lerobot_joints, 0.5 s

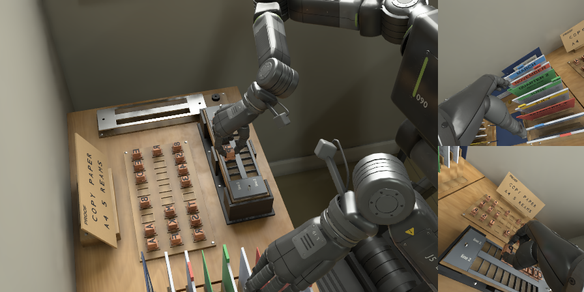R joints 77 53 -82 123 -138 84 -99, 461 -195 125, 1 0 -100, 99 -16 1, 7, tips 15 31 124, 16 61 125, 7 45 62, -10 43 56, -22 42 51. L joints 78 37 -40 97 52 -105 37, 551 230 325, -1 0 -100, -100 0 1, 96, tips 15 12 123, 21 -106 124, 4 -106 125, -13 -107 122, -28 -104 102. Torso joints 282. Base. Camera 777 508 1015, -25 -61 -75, -93 37 1
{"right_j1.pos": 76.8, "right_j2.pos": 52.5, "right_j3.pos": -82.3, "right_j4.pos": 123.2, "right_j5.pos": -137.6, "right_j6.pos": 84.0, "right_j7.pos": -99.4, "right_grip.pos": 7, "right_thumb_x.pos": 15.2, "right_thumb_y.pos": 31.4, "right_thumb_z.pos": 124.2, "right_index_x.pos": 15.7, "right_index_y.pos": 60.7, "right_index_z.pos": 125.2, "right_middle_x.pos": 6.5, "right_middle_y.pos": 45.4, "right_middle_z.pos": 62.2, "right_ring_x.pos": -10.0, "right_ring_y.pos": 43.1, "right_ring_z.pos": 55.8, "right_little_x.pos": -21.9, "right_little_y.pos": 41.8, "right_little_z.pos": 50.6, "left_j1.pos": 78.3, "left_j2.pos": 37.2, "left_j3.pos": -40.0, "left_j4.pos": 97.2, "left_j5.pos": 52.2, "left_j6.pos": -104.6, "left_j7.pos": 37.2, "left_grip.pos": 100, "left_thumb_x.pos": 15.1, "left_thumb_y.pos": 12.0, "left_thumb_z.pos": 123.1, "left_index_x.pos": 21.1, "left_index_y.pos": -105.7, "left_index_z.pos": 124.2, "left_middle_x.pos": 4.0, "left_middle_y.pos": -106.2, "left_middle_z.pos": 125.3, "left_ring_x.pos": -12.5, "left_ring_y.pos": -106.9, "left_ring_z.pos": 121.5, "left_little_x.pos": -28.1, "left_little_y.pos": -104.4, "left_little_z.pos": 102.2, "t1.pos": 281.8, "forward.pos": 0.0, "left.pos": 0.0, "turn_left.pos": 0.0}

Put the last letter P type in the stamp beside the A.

{"right_j1.pos": 74.4, "right_j2.pos": 52.2, "right_j3.pos": -83.7, "right_j4.pos": 122.9, "right_j5.pos": -140.5, "right_j6.pos": 82.7, "right_j7.pos": -98.0, "right_grip.pos": 0, "right_thumb_x.pos": 16.1, "right_thumb_y.pos": 46.0, "right_thumb_z.pos": 119.8, "right_index_x.pos": 17.7, "right_index_y.pos": 47.0, "right_index_z.pos": 120.6, "right_middle_x.pos": 6.5, "right_middle_y.pos": 45.4, "right_middle_z.pos": 62.1, "right_ring_x.pos": -10.2, "right_ring_y.pos": 43.3, "right_ring_z.pos": 55.7, "right_little_x.pos": -21.2, "right_little_y.pos": 41.0, "right_little_z.pos": 51.3, "left_j1.pos": 78.3, "left_j2.pos": 37.2, "left_j3.pos": -40.0, "left_j4.pos": 97.2, "left_j5.pos": 52.2, "left_j6.pos": -104.6, "left_j7.pos": 37.2, "left_grip.pos": 100, "left_thumb_x.pos": 15.1, "left_thumb_y.pos": 12.0, "left_thumb_z.pos": 123.1, "left_index_x.pos": 21.1, "left_index_y.pos": -105.7, "left_index_z.pos": 124.2, "left_middle_x.pos": 4.0, "left_middle_y.pos": -106.2, "left_middle_z.pos": 125.3, "left_ring_x.pos": -12.5, "left_ring_y.pos": -106.9, "left_ring_z.pos": 121.5, "left_little_x.pos": -28.1, "left_little_y.pos": -104.4, "left_little_z.pos": 102.2, "t1.pos": 281.8, "forward.pos": 0.0, "left.pos": 0.0, "turn_left.pos": 0.0}
